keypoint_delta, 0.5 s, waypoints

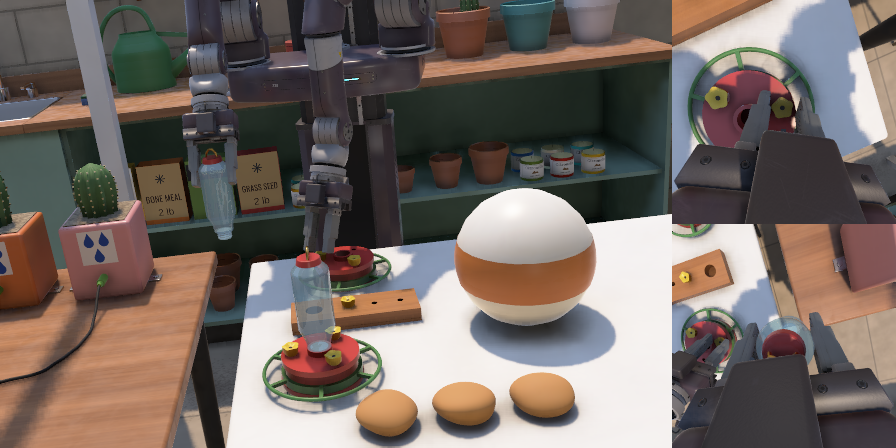R -267 386 1356, -2 89 -45, -100 0 5, 56. L -90 543 1367, -21 90 -38, -86 1 51, 31. Camera 616, -4 34 94, 99 11 0

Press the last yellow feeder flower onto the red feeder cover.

R500500501493499499507499499 L524467438503500493518500500
